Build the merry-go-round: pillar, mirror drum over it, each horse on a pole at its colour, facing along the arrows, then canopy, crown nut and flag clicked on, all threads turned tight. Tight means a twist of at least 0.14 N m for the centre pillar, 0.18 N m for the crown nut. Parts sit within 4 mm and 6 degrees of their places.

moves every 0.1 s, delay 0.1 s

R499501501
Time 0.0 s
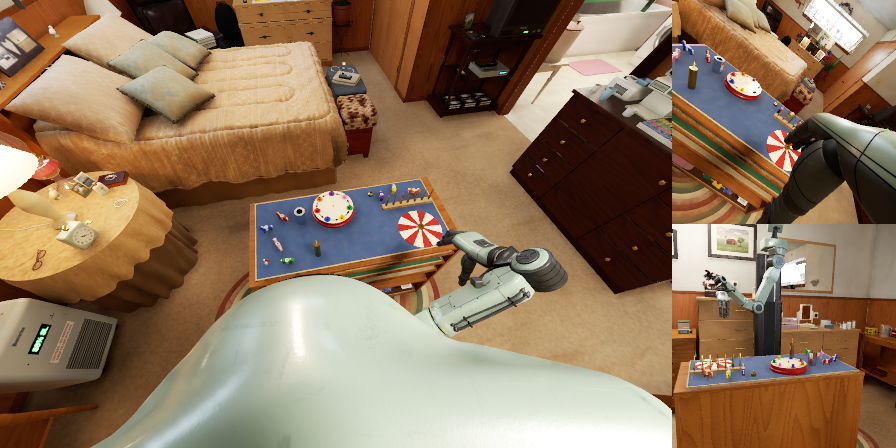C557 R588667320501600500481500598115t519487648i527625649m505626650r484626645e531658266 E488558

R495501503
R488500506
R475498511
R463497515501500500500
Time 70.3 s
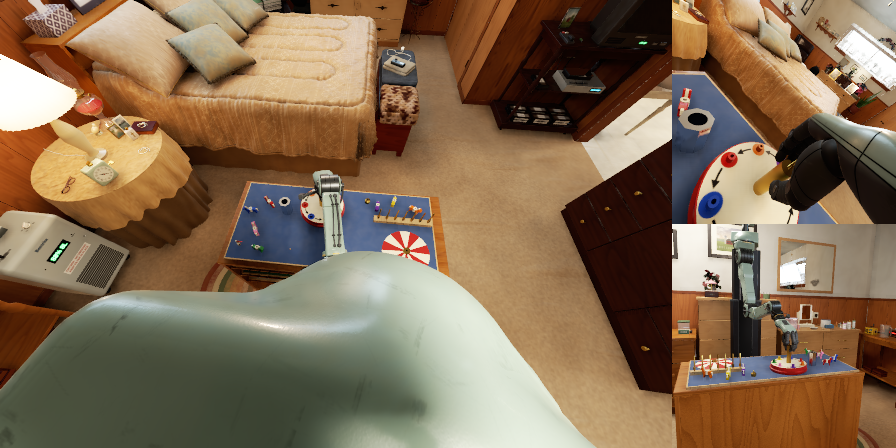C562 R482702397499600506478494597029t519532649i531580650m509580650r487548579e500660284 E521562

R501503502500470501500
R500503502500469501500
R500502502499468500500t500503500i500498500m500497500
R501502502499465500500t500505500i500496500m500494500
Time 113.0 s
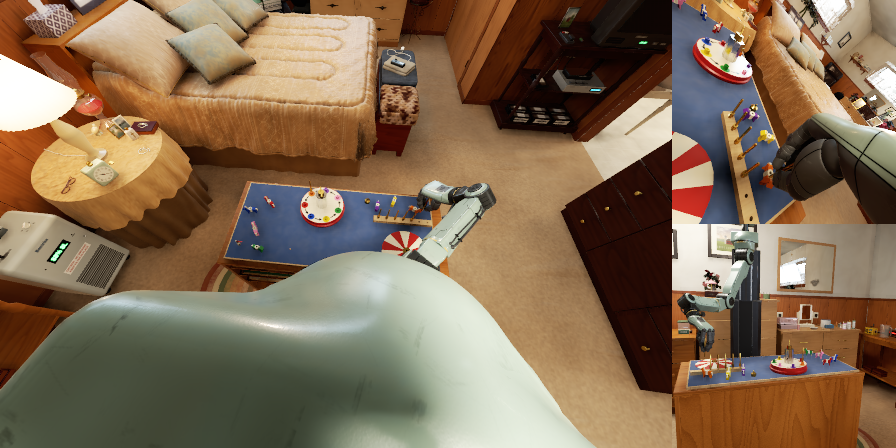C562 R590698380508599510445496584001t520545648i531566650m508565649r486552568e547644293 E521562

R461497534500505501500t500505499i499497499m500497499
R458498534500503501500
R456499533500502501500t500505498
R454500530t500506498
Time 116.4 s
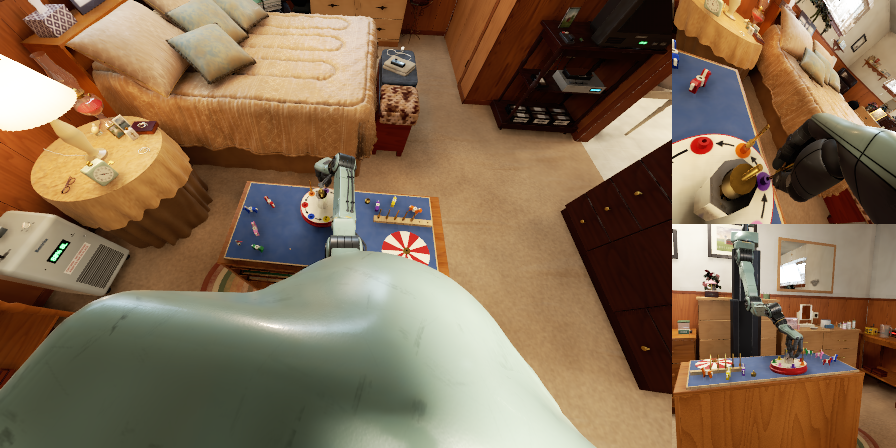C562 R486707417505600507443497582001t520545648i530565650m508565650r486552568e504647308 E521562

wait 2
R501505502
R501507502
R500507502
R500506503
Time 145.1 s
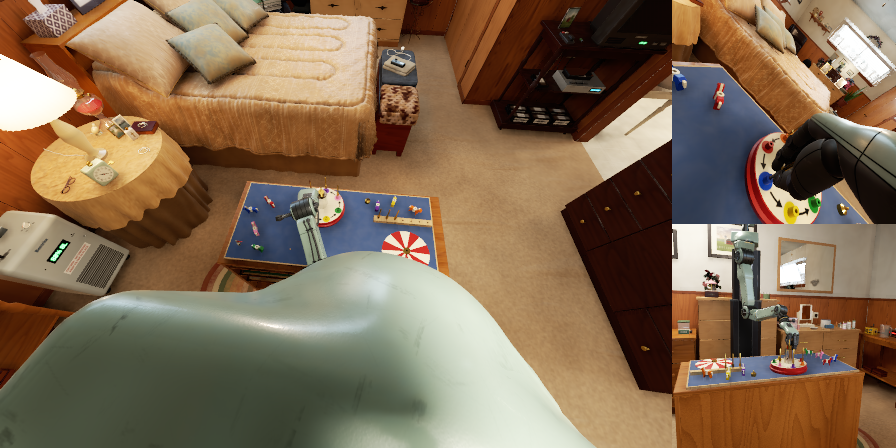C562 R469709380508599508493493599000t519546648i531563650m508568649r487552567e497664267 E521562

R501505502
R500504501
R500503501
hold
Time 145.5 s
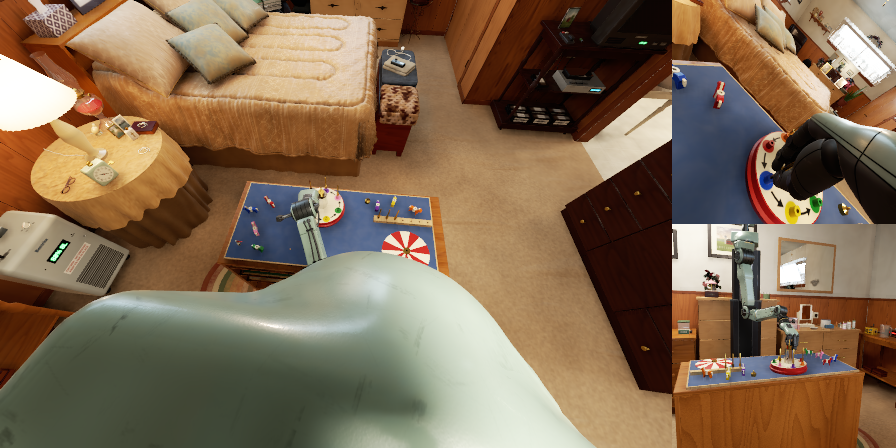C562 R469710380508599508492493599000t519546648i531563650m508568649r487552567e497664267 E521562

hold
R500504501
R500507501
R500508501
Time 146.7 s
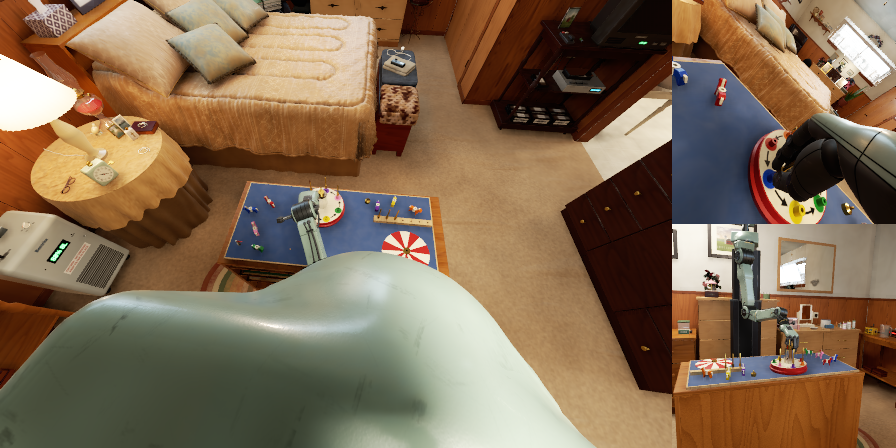C562 R469712380508599508492493599004t519544648i531565650m508570650r487552567e497664267 E521562

Rt500492500i500513500m500509500r500499506
Rt500495500i500508500m500505500r500499506
Ri499502499m501500500r500499507
Ri500499500m500498500r500499506
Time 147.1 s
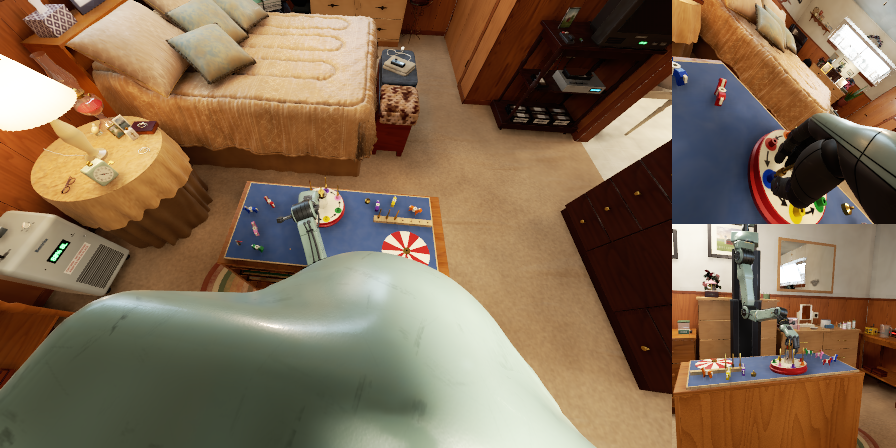C562 R469712380508599508492493599022t519537648i531577650m508578650r487550574e497664267 E521562

Ri500499500r500498505
hold
hold
R500494501
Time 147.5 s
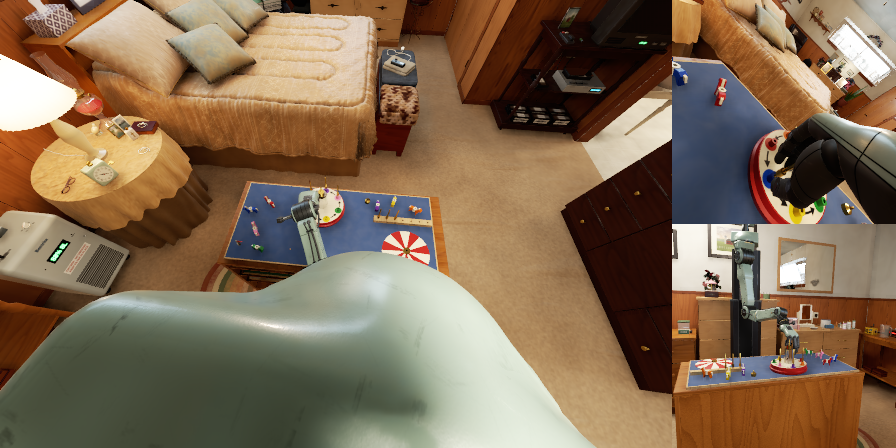C562 R469712380508599508492493599020t519536648i531576650m508576650r487548579e497664267 E521562

R500485501
R500475501
R501468501t500499500i500501500m500501500
R501467502
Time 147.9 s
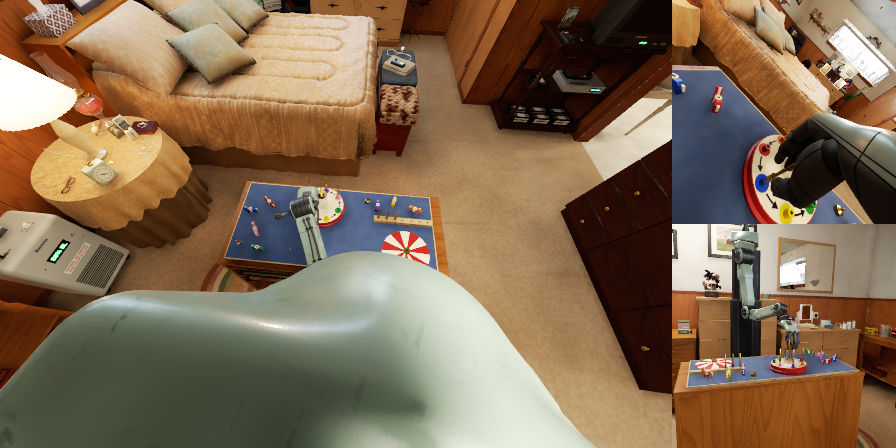C562 R469703380508599508492492599020t519536648i531576650m508576650r487548580e497664267 E521562

R504472501
R514477501499501499500
R526480502
R538484502499502500500
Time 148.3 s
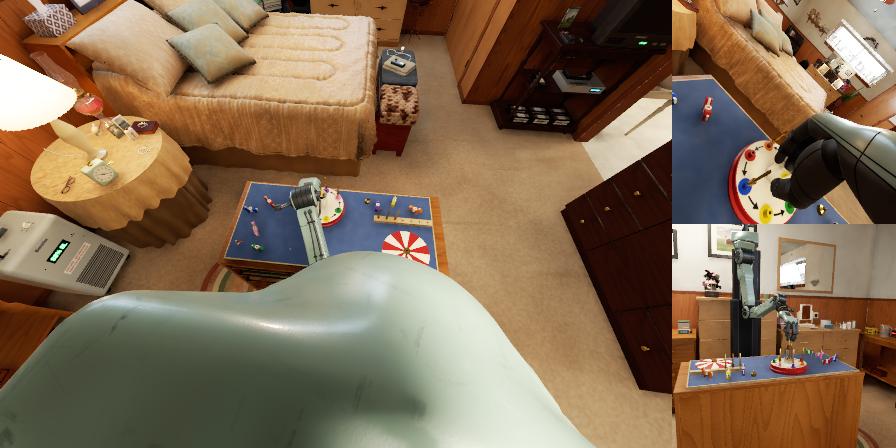C562 R473691380509599508493493600022t519536648i531577650m508577650r487548580e497664270 E521562

R548489501499503500500
R553493501499503499500
R554496501500504499500
R553498501500504499500
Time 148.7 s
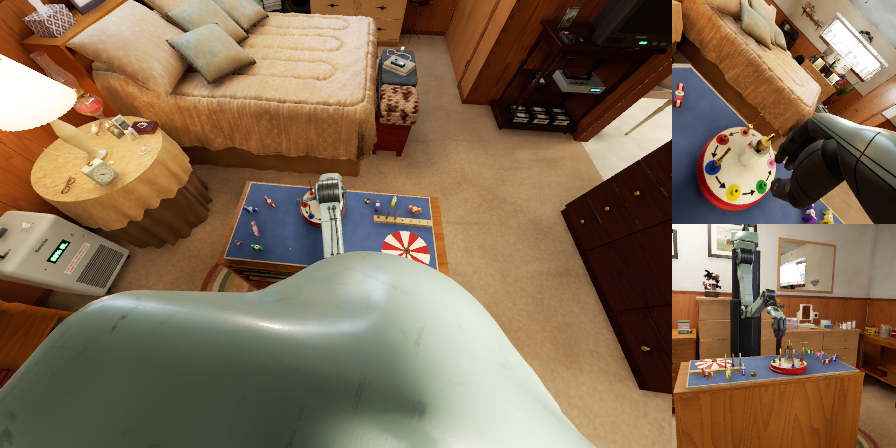C562 R494685380509599507497493600022t519536648i531577650m508577650r487548580e500664270 E521562

R553500500499503499500
R553502501499503498500
R554504501499504498500
R554505501499504499500
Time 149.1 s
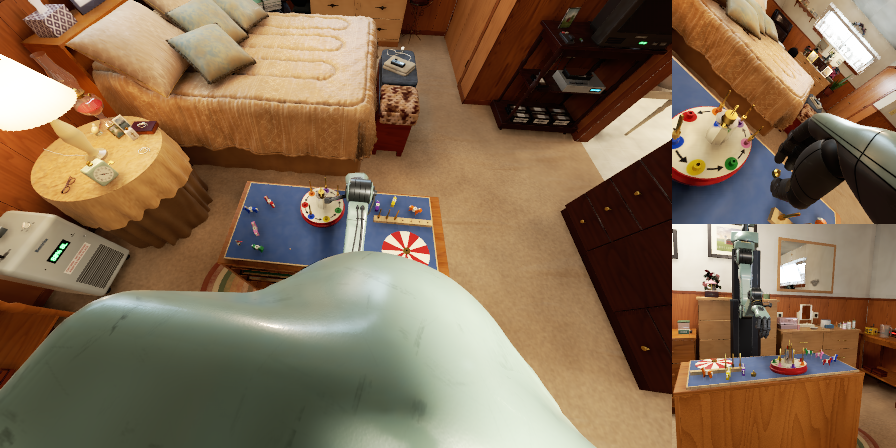C562 R518685379510599506502494600022t519536648i531577650m508577650r487548580e505664270 E521562

R553506501500504499500
R552509501500503499500
R553511501499503499500
R553514501499504499500
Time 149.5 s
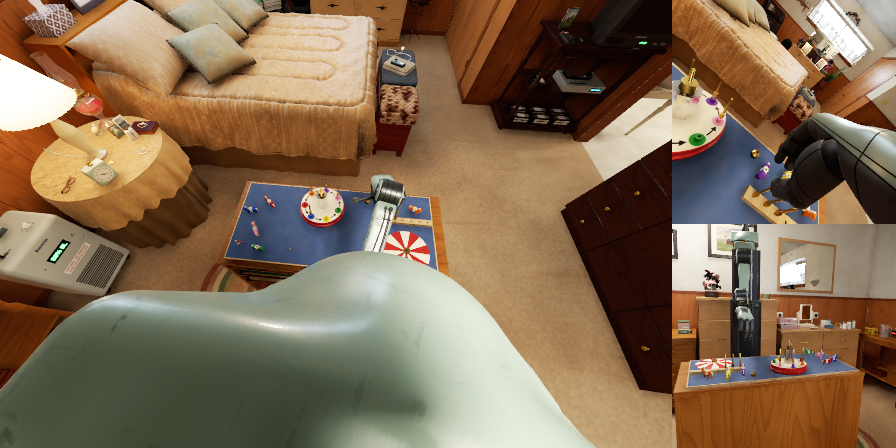C562 R541687379511599504507495600022t519536648i531577650m508577650r487548580e510663273 E521562

R550518501499504498500
R543522501
R534525501500502499500
R520523501
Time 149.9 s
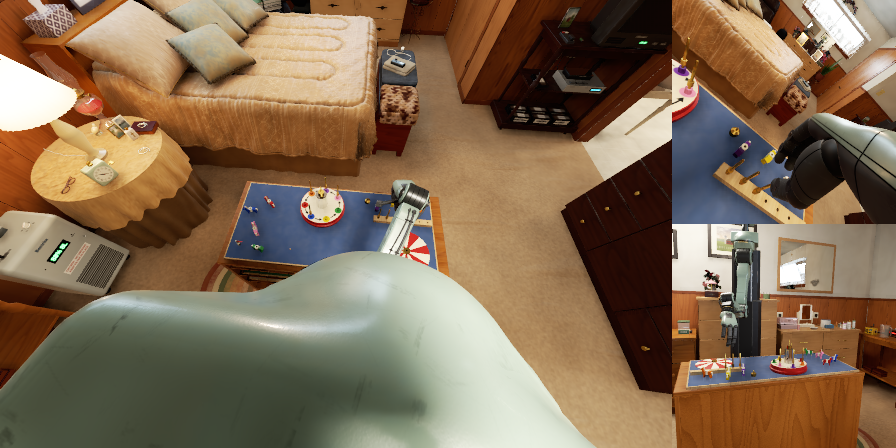C562 R562695378512599502512496599022t519536648i531577650m508577650r487548580e516661276 E521562

R508518501
R502511501
hold
hold
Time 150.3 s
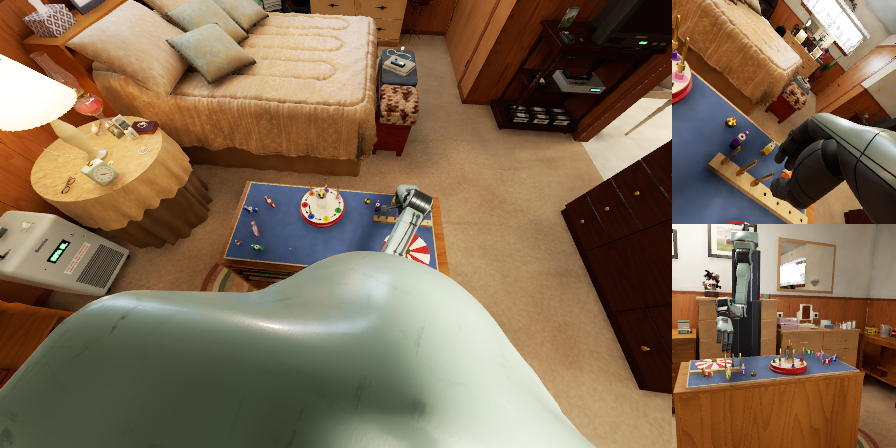C562 R566701378512599503513496599022t519536648i531577650m508577650r487548580e518661276 E521562

hold
hold
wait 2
R501510502
R501520502
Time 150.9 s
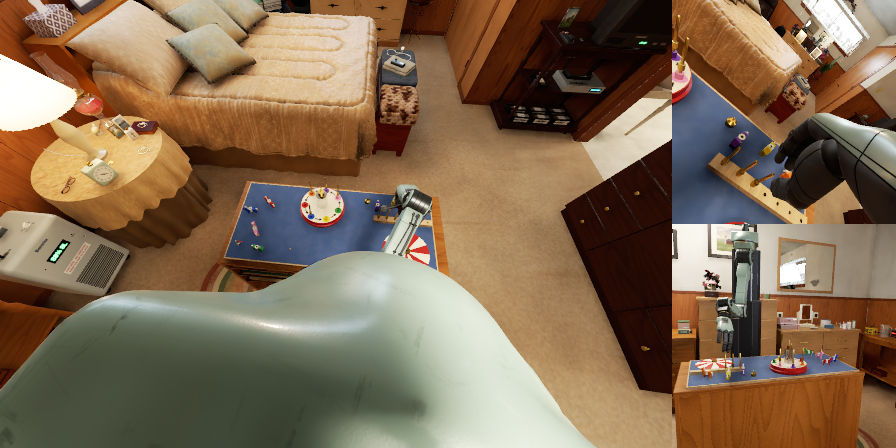C562 R565701378513599503513496599022t519536648i531577650m508577650r487548580e518661276 E521562

R501529502
R501535502
R500535501
R500531501
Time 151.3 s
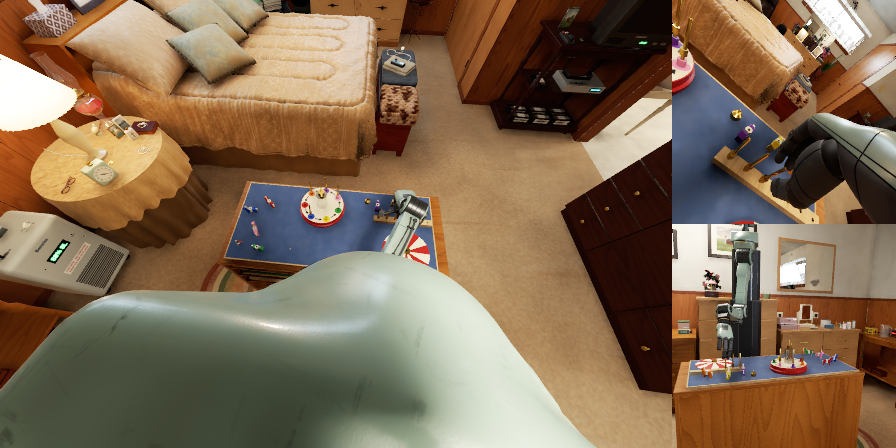C562 R566712378512599502513496599022t519536648i531577650m508577650r487548580e517661275 E521562

R500523501
R501515501
R501508501
hold
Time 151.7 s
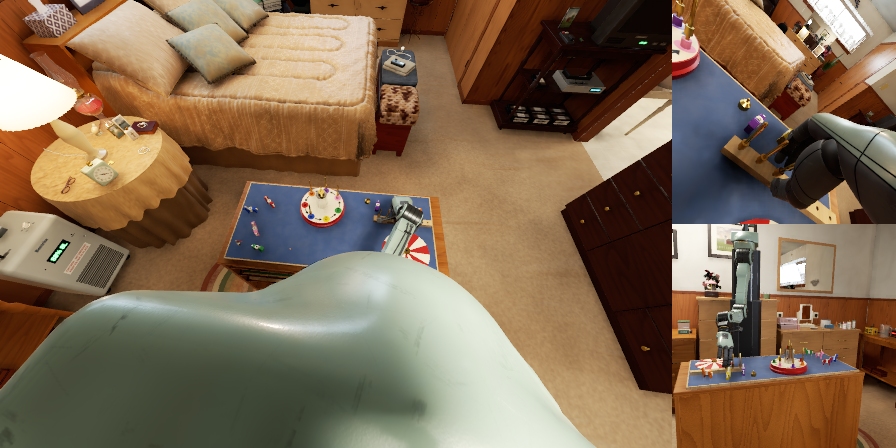C562 R566721378512599503513496599022t519536648i531577650m508577650r487548580e517661275 E521562

hold
Rt500503500i500497500m500497500
Rt500504500i500495500m500496500
Rt500504500i500495500m500496500
Rt500504500i500495500m500496500
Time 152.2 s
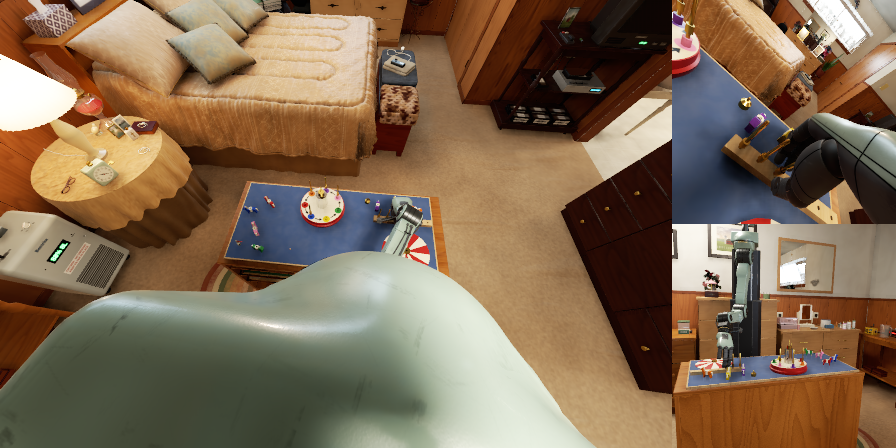C562 R566721378513599503513496599017t519538648i531574650m508575650r487548580e517661275 E521562

Rt500503500i500495500m500496500
Rt500503500i500495500m500495500
Rt500503500i500494500m500495500
Rt500504500i500494500m500495500
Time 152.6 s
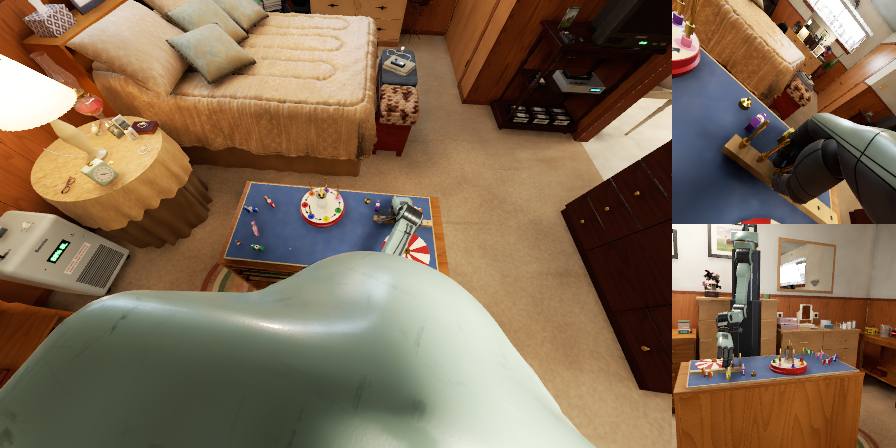C562 R566721378513599503513496599008t519542648i531568650m508570650r487548580e517661275 E521562

Rm500495500
Rt500501499i499498499m500499499
Rt501505498i499497498m500499498r500500498
Rt501509497i498496498m500497498r500500496
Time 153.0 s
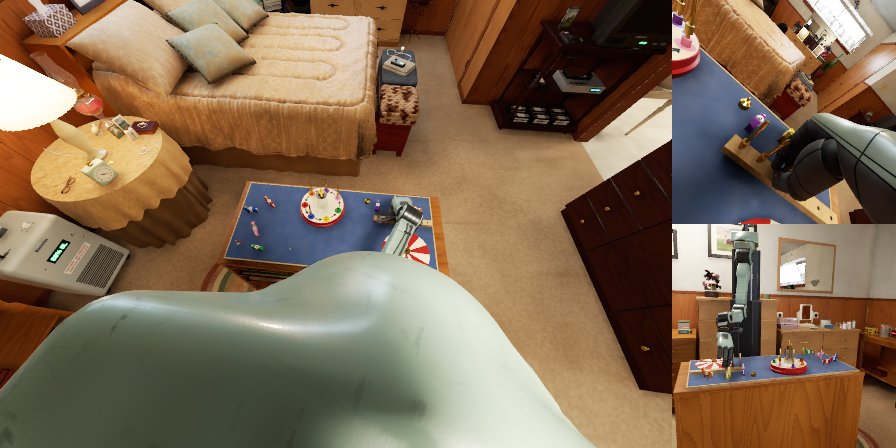C562 R566721378513599503513496599003t519543649i531564651m508566650r487548580e517661275 E521562

Rt501510497
Ri499495498r500500496
Rm500496498r500500497
Rr500500497
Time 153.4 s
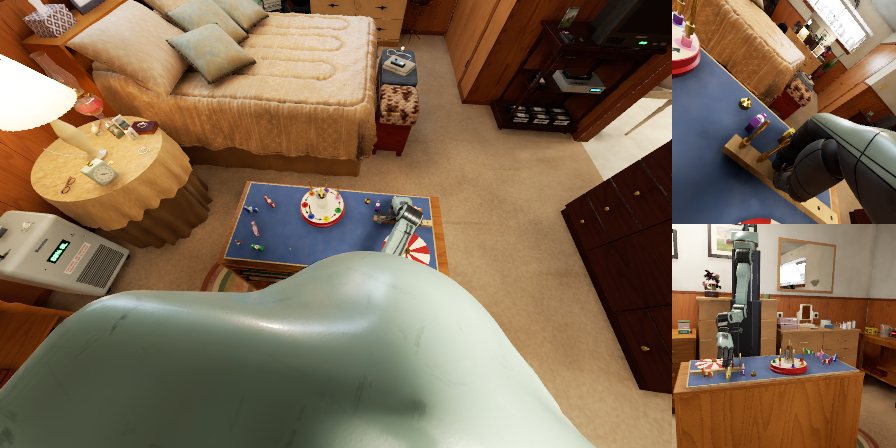C562 R566721378513599503513496599001t519545648i531564650m508566650r487548575e517661275 E521562

Rr500501497
R501498502
R501491502r500501497
R500483503
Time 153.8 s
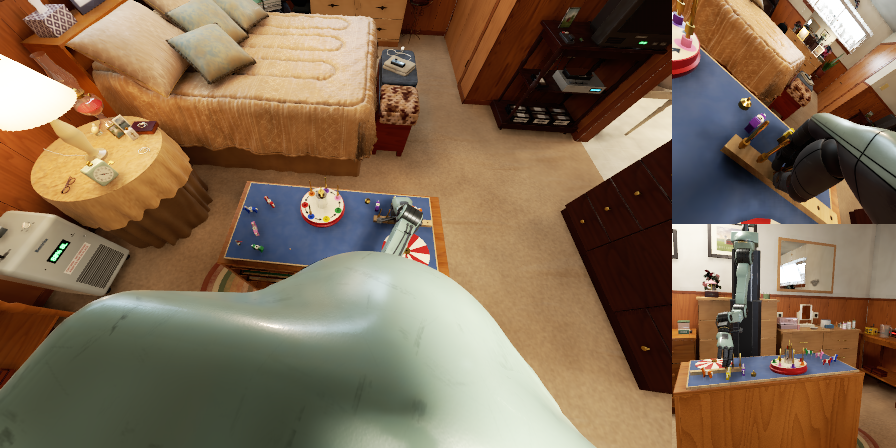C562 R566721378513599503513496599001t519545648i531563650m508566649r487549571e517661275 E521562

R499476503r500501497
R495468510
R488463520
R481463529r500502499
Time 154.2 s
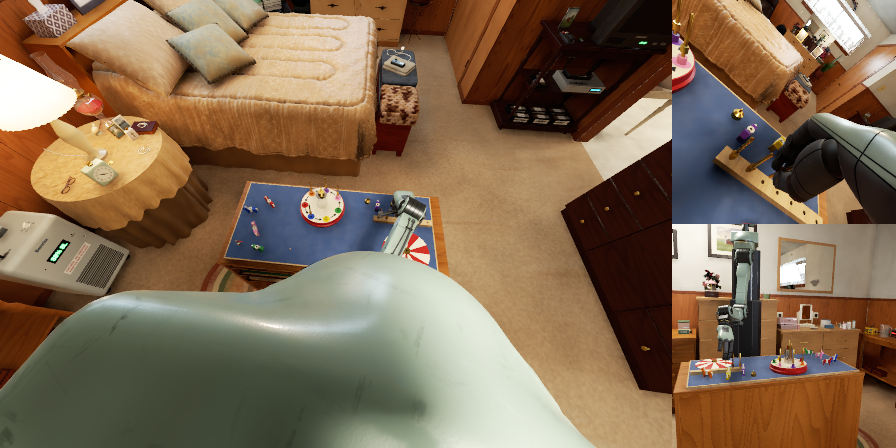C562 R565709380513599503513495599001t519545648i531563650m508566649r487550568e517661276 E521562

R474469533500500501500
R469475536
R464480535
R460484533501499500500
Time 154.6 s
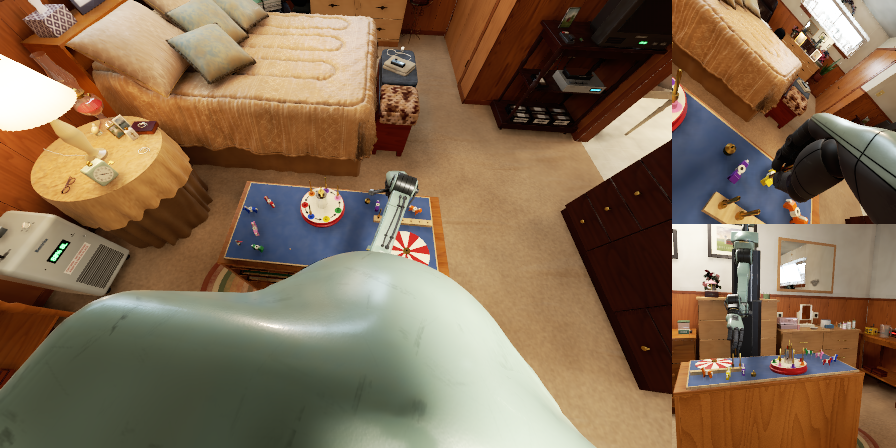C562 R554694393512599503513495599001t519545648i531563650m508566649r487552567e517658286 E521562

R456488530501499501500
R453490527
R452492523
R450495519501499501500
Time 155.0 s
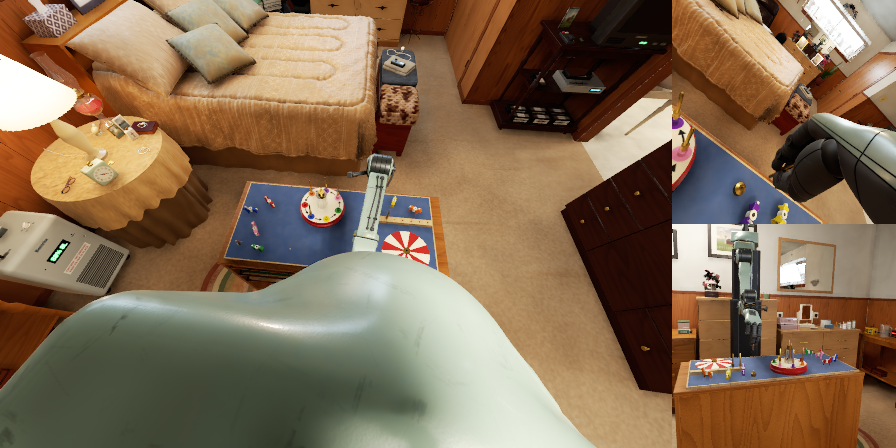C562 R534688406512599504512495599001t519545648i531563650m508566649r487552567e512654295 E521562

R448497515
R446498510
R446500506501499501500
R446502501
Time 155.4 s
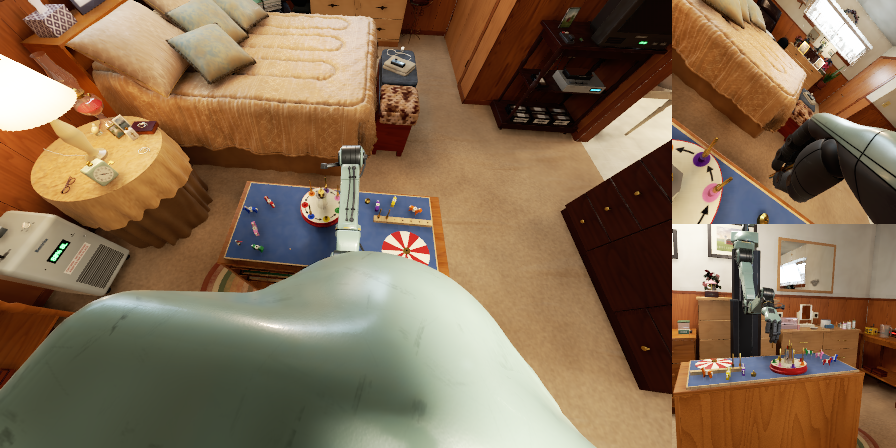C562 R511685412511599505512494599001t519545648i531563650m508566649r487552567e504653299 E521562

R446504496
R447506492501500501500
R448509487
R451513482
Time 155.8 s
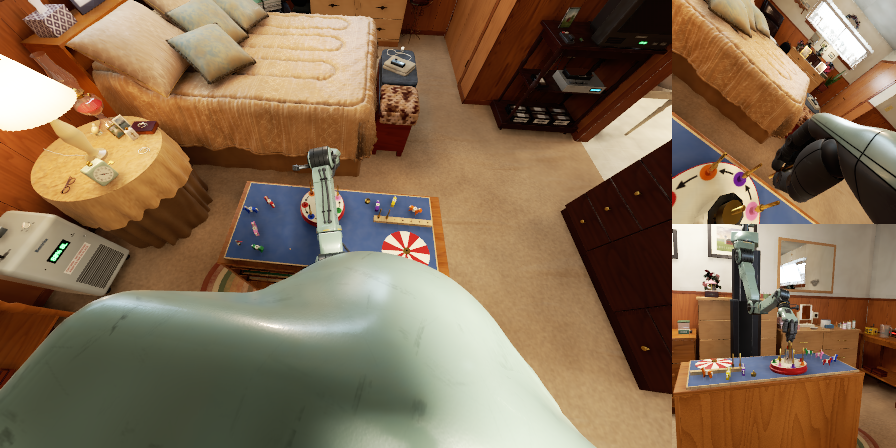C562 R487686411510599506511493599001t519545648i531563650m508566649r487552567e496654297 E521562

R454517478500499501500
R461522477
R469527479501499501500
R480528484
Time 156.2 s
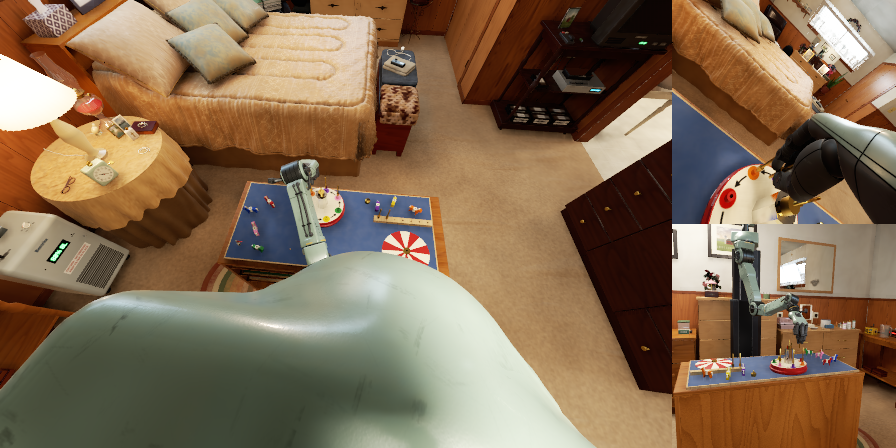C562 R467692401509599507510492599001t519545648i531563650m508566649r487552567e490657290 E521562

R491523492
R497515499
hold
hold
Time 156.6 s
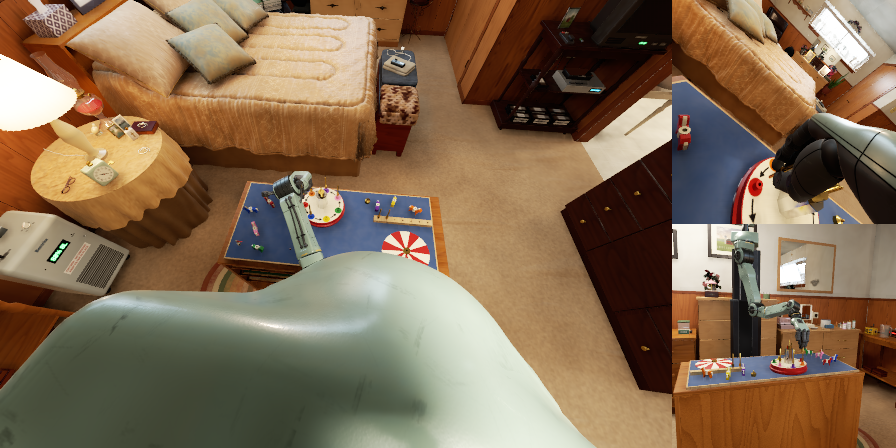C562 R461701397509599508510491599001t519545648i531563650m508566649r487552567e489659285 E521562

Ri499497499m499495498
hold
hold
Rt501507498i499497499m500496498
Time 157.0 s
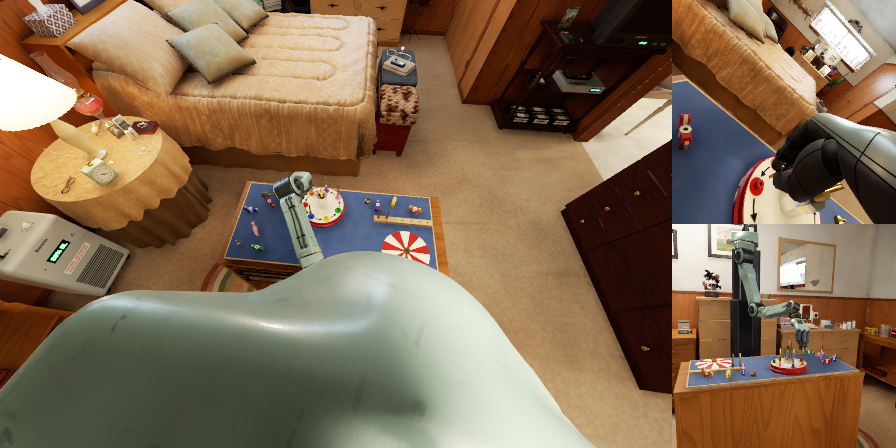C562 R461702397509599508510491599000t519545648i531563650m508566649r487552567e489659285 E521562

R500502501t501505499i499498500m500497499
Rr500500501
Ri499497499
Ri499496498m500496498
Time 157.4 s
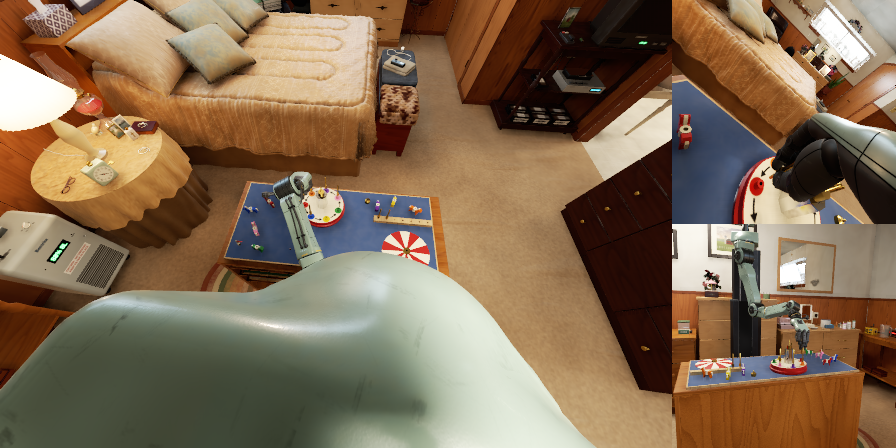C562 R461702396509599508510491599001t520545648i531564651m508566650r487552567e489659285 E521562

R500503502499500499500
R500505502497500499500
R499507501496500499500
R499509501496500498500
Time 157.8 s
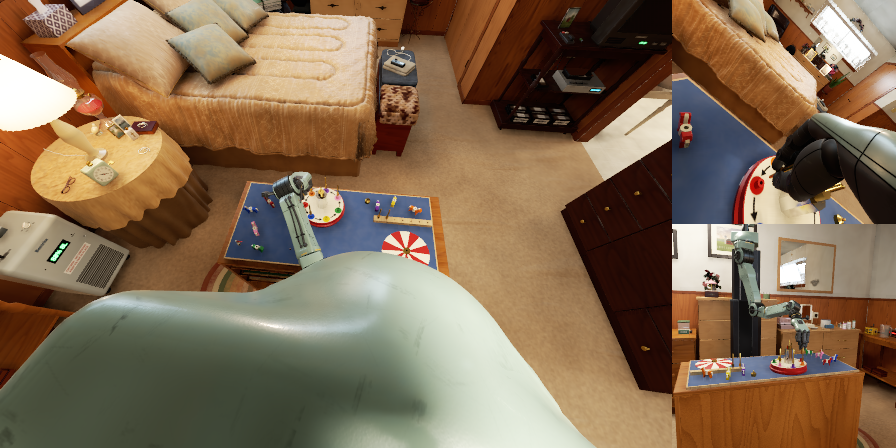C562 R461702396510599506510493599001t520545648i531564650m508565649r487552568e489658286 E521562

R499510502497500498500
R499511502498500499500
R500509501
R500505501
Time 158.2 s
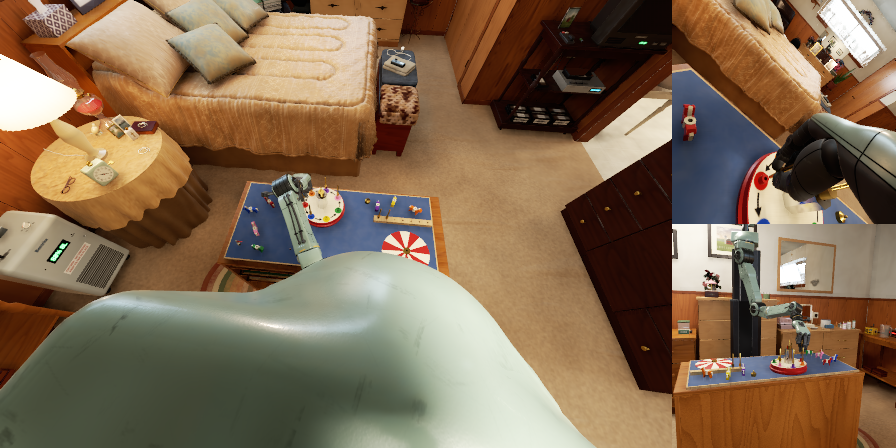C562 R461706396512599501510498599001t520545648i531564650m508565649r487552568e488657288 E521562

hold
Rt500507498i500497499
hold
hold
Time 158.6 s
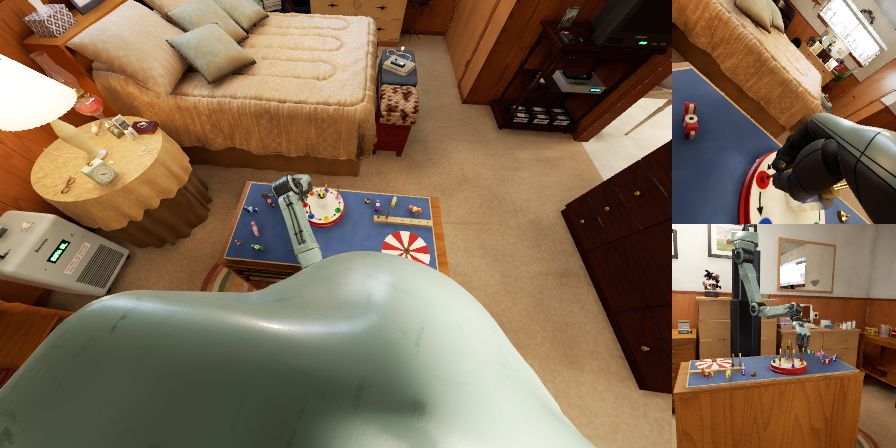C562 R461707396512599501510498599001t520545648i531563650m508566649r487552568e488657288 E521562

hold
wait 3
R499504502
R499506502
R500506502
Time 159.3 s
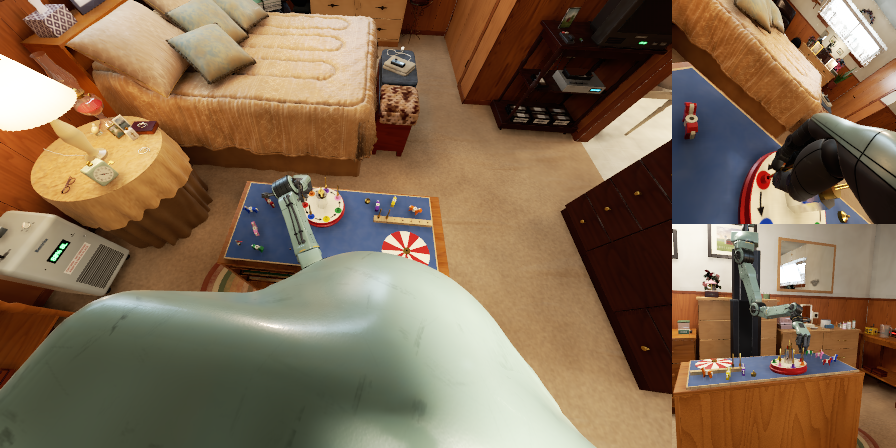C562 R461707396512599501510498599000t520545648i532563650m508566649r487552568e488657288 E521562

R501505502
R501504502
R501504502
R500505502
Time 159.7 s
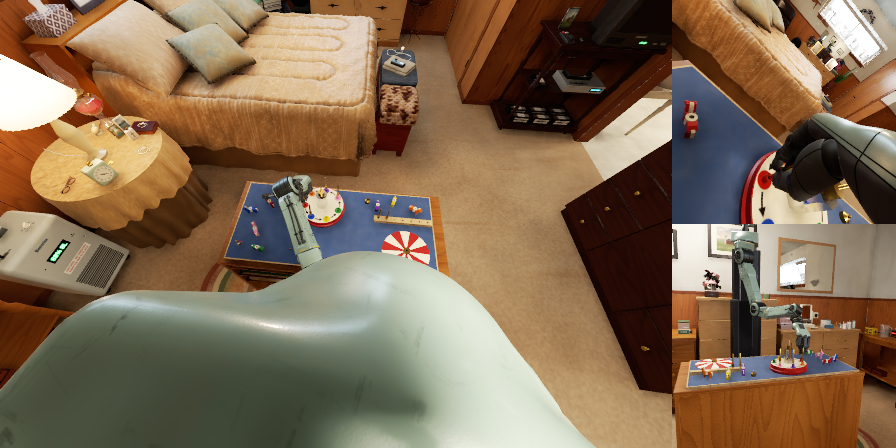C562 R461709396512599501510498599000t520545648i532563650m508566649r487552568e488657288 E521562

R500506501
R500505501
hold
hold
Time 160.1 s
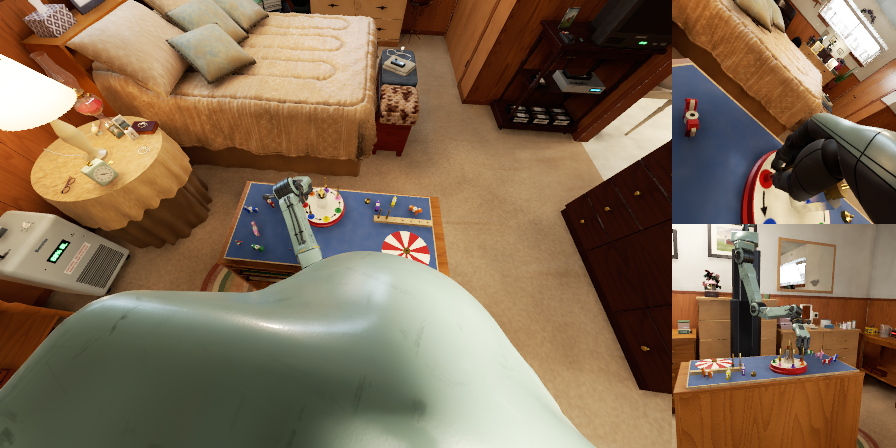C562 R461710396512599501510498599000t520545648i532563650m508566649r487552568e488657288 E521562

R500504502
R500507502
R500508502
R500507501t499505499i499498500m500497499
R500505501t500502500i500499500m500499500
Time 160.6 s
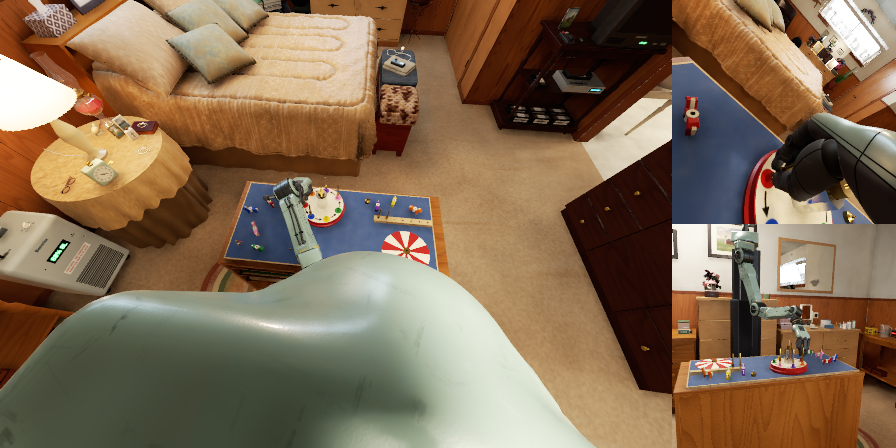C562 R461712397512599501510498599000t520545648i532563650m508566649r487552568e488657288 E521562

Rt500499500i500500499m500501500
Ri500501500
hold
Rt500499500i500502500m500501500
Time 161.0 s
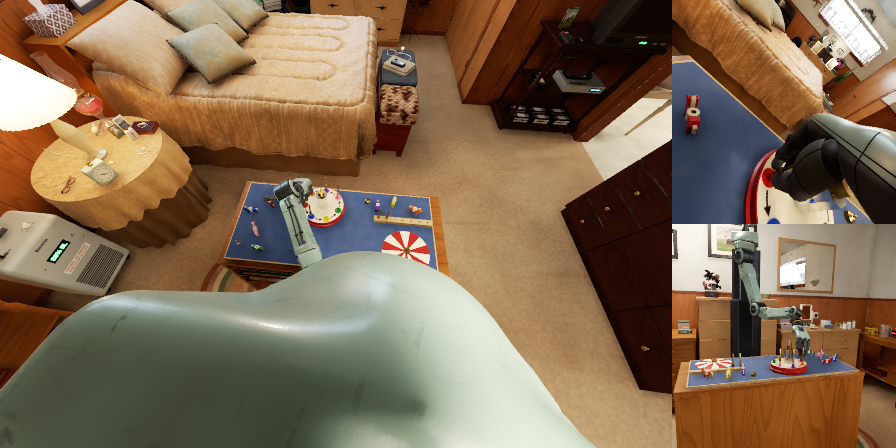C562 R461712396512599501510498599003t520544649i532564650m508567650r487552568e488657288 E521562

Rt500497500i500503500m500503500
Rt500493500i501509500m500508500r500498503
Rt500493500i499511500m500509500r500499506
Ri499508500m500506500r500499506
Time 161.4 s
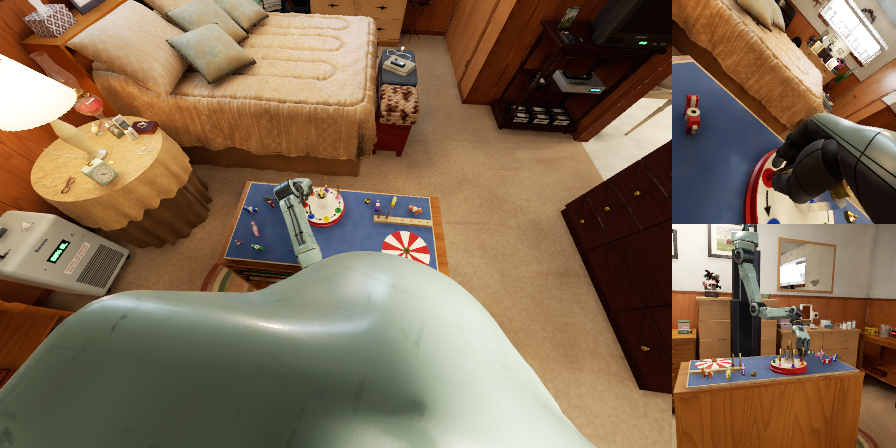C562 R461712396512599501510498599010t520540648i532568650m508571650r487551569e488657288 E521562

Rt500499500i499503500m500502500r500499506
Rr500498505
Rr500498504
Rr500499503
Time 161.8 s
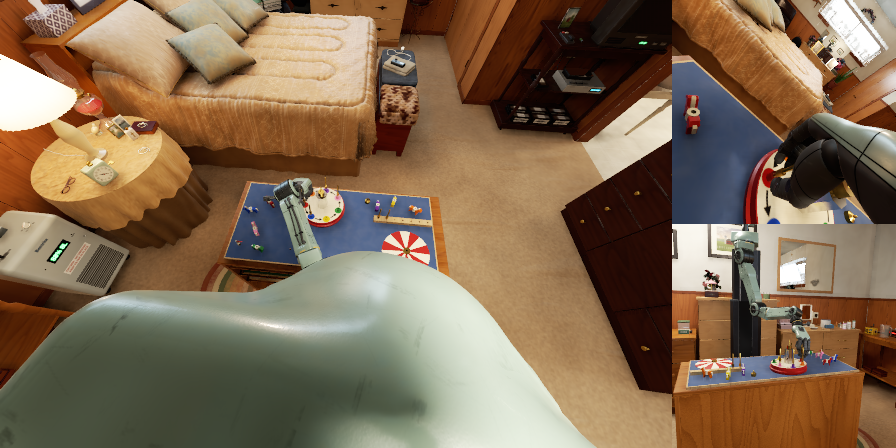C562 R461712396512599501510498599021t520536648i531576650m508576650r487549577e488657288 E521562

hold
hold
hold
hold
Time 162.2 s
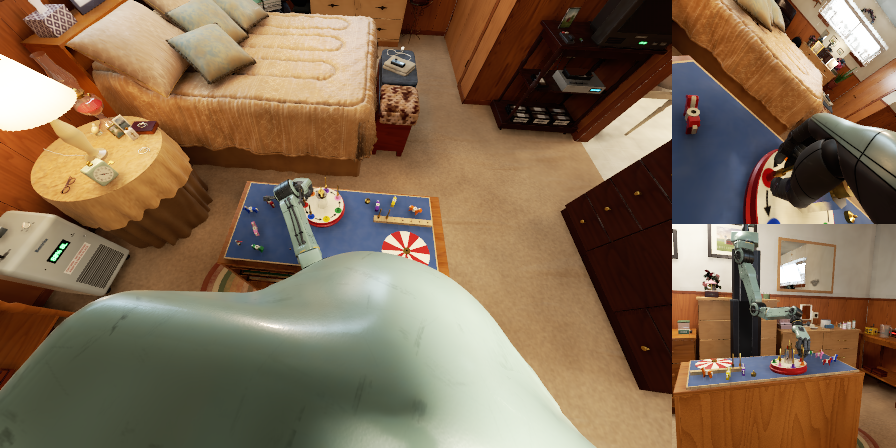C562 R461712396512599501510498599020t520536648i531576650m508576650r487548580e488657288 E521562

hold
hold
hold
hold
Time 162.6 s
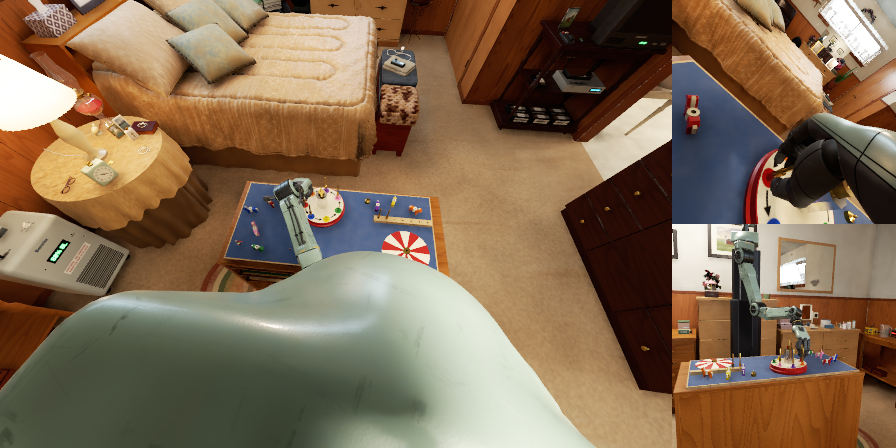C562 R461712396512599501510498599020t520536648i531576650m508576650r487548580e488657288 E521562

R500494502
R500485502
R501473501
R501465501t500499500i500501500m500501500
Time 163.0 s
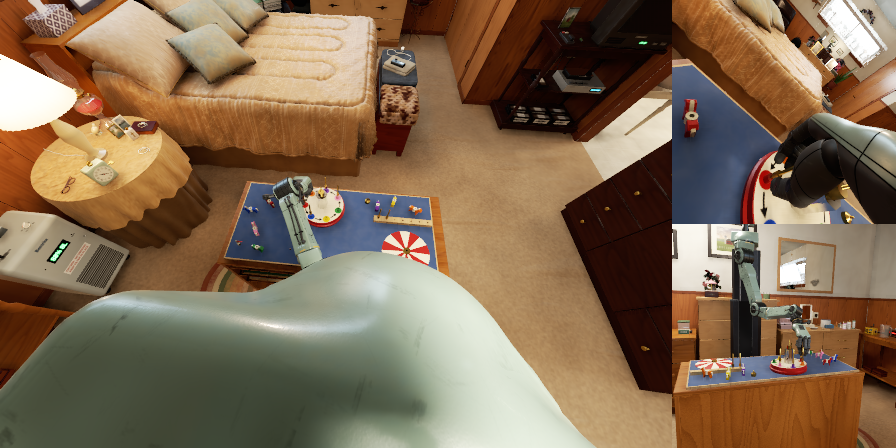C562 R461709396512599501510498599020t520536648i531576650m508576650r487548580e488657288 E521562

R502461501
R507462501
R520465499
R533470496
